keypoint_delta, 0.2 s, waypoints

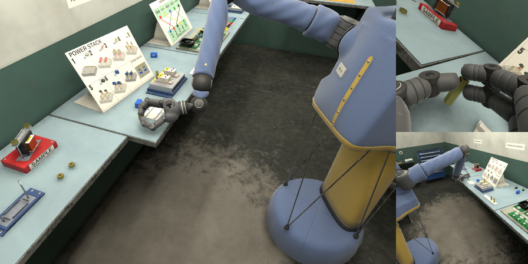R -236 705 964, -98 17 -13, -20 -47 86, 2, tips 0 -15 159, 15 8 159, -15 12 160. Base. Camera 1579, 2 63 77, 100 -3 0

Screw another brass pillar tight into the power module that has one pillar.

R501501500499496505501500497t500502498i500501500m500496498 B500500500
